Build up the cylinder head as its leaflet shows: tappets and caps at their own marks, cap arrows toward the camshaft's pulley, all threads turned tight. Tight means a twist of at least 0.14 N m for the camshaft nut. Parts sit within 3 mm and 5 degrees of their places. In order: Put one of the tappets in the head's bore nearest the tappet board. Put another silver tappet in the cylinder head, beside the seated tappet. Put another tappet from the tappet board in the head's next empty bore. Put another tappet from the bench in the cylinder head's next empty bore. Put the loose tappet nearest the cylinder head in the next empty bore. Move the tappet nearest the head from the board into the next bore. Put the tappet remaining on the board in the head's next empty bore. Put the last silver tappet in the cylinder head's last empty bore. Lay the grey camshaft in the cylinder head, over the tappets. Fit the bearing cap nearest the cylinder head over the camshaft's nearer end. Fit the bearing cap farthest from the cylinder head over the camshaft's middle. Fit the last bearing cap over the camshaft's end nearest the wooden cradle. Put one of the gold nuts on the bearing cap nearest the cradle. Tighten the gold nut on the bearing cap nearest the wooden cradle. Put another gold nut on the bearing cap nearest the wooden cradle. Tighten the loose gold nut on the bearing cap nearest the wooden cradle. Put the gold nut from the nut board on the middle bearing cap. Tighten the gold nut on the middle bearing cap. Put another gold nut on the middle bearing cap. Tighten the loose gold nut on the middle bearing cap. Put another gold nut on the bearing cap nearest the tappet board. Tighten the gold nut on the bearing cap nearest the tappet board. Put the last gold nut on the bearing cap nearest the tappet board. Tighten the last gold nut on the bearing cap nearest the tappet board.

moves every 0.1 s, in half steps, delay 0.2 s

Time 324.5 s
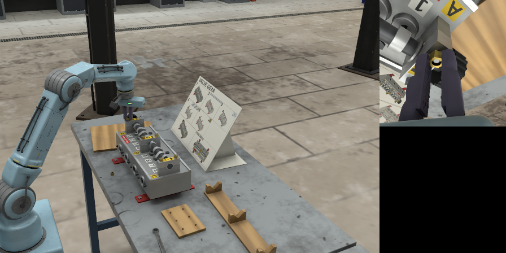C526 R439690657500600500404500529012e397629588

R505500503500610500500
R504500501497608499500
R506500500497606499500
R506500498500608500500
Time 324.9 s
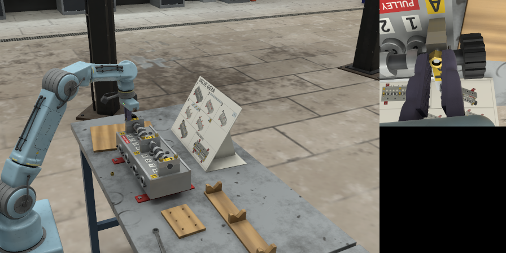C526 R440690658500600501456499590012e394629591

R506500498500610500500
R505500496497608499500
R505500496497608499500
R505500494500608500500
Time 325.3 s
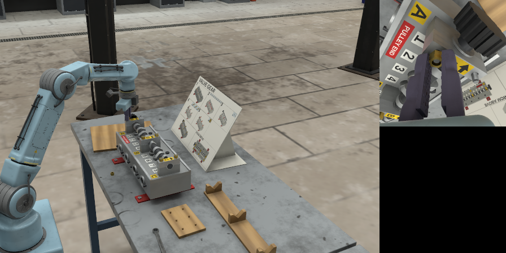C526 R441690658500600501535500594012e391630594

R503500495500608500500
R502500493499606498500e488500508
R500498494499606498500
R500498494499610498500
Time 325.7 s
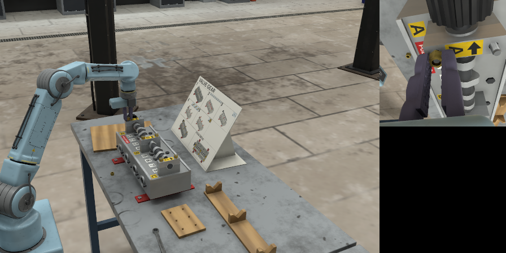C526 R442690657500600500593500538012e387631598

R498498494499608498500
R498498494500594500500
R499498496500568500500
R499498498499542498500
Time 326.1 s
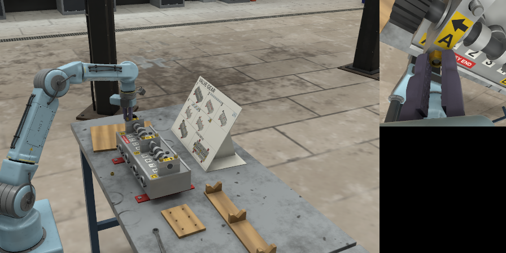C526 R442690656500600500591500458012e384631600

R499498498
R499498498500504500500
hold
hold
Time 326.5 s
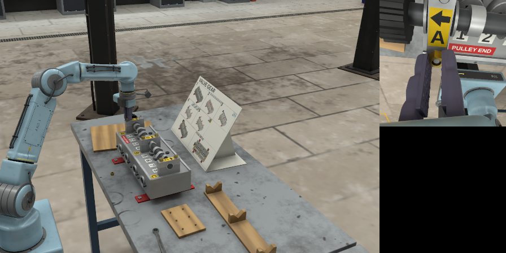C526 R442690656500600500571500430012e381631601

R500498500500498500510
R500498500500498500508
hold
hold
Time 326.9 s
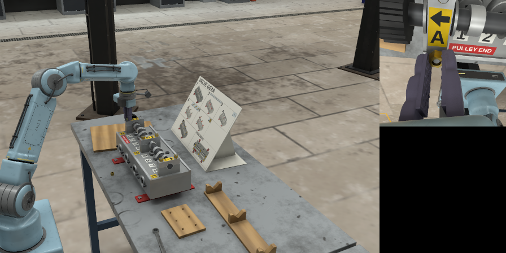C526 R442690656500600500571500429013e381631601

R502502499500492500500
R505502496500476500500
R508500498500450500500
R507500502500420500500
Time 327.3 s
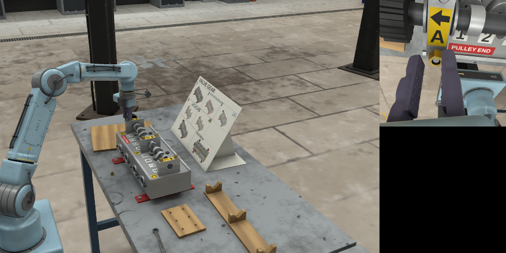C526 R442690656500600500573500431020e382631601

R503500510501398502500
R501500510501392502500
R501500510500392500500
R499500509500394500500
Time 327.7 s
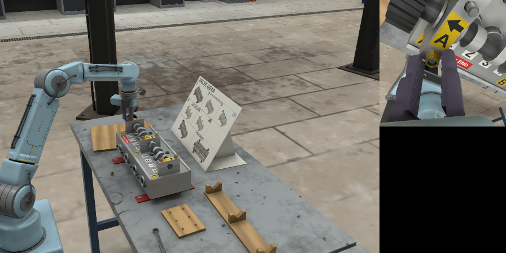C526 R443690656500600500598500480020e386631599

R496500508500390500500
R494500508501392502500
R492500507501392502500
R493500504500392500500
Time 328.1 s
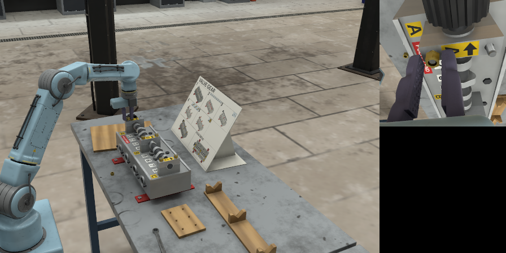C526 R443690658500600500582500557020e390631596

R490498503500390500500
R490500501500394500500
R491502499501392502500
R491500497501392502500
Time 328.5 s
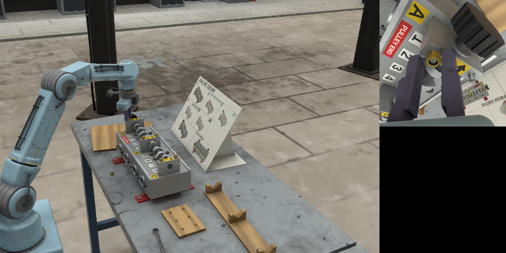C526 R441690659500600500514500599020e393630594

R492500496500392500500
R492500494500392500500
R494500494500392500500
R498500492501392502500
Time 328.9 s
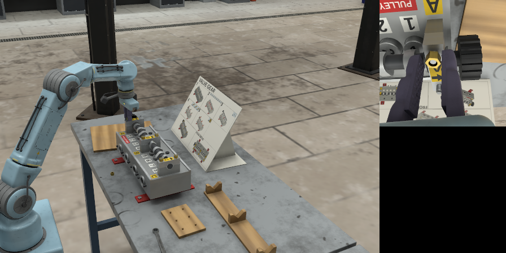C526 R439690658500600500437500577020e396630590

R497500490501392502500
R499500490500396500500
R501498491502396499500
R504500492503398501500
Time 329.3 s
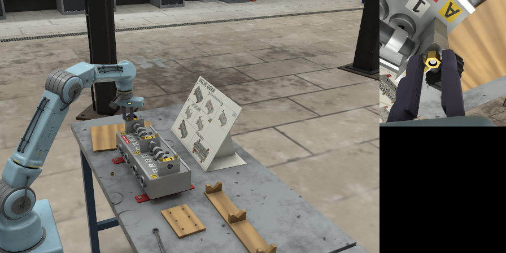C526 R438690657500600500400500508020e399629587

R506502492501398502500
R506500494500396500500
R505500496500402500500
R506500500501424502500
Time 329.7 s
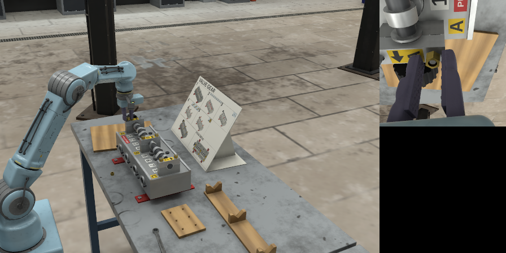C526 R439690655500600500424500435020e402629583

R505500503501452502500
R503500503500476500500
hold
hold
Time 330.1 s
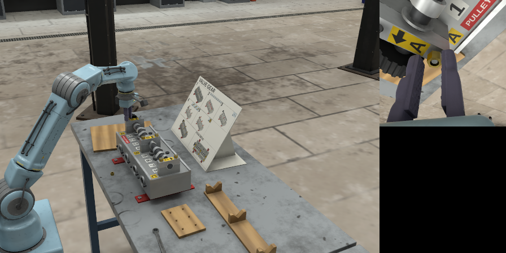C526 R440690655500600500472500404020e405630582

hold
R500500500500502500480
hold
hold
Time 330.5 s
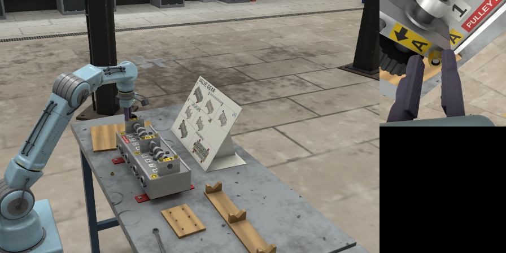C526 R440690655500600500475500403020e406630582

hold
hold
R499500498
R499500498500504500500
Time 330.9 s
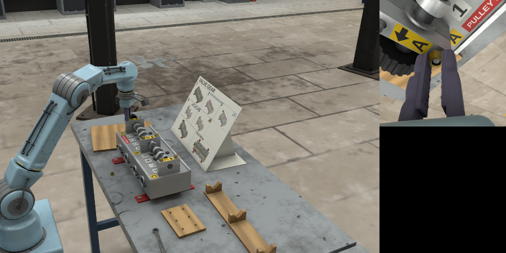C526 R440690655500600500474500403012e406630582

R497500499500518500500
R498500501500540500500
R496500501500570500500
R496500501500592500500
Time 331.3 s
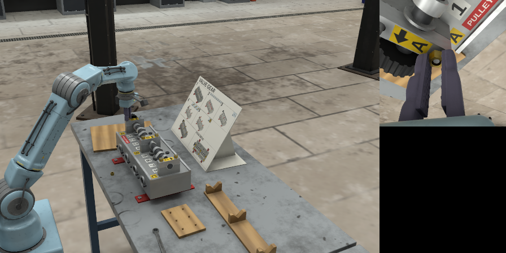C526 R440690655500600500465500406012e405630582

R497500503499600498500
R497500503497602499500
R497500505497602499500
R499500504497604499500
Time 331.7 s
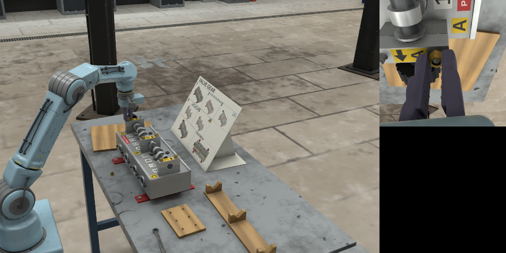C526 R439690656500600500413500450012e402629584

R499500504500602500500
R501500504499604498500
R501500504497604499500
R503500503498608501500
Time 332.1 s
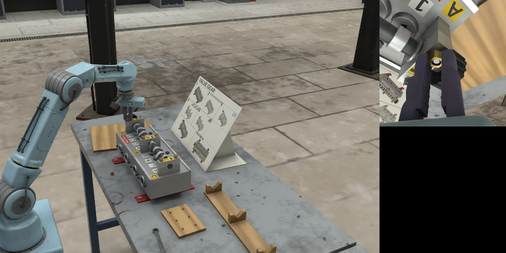C526 R439690657500600501403500525012e398629587

R503500503500608500500
R505500503497610499500
R504500501497608499500
R506500500499608498500
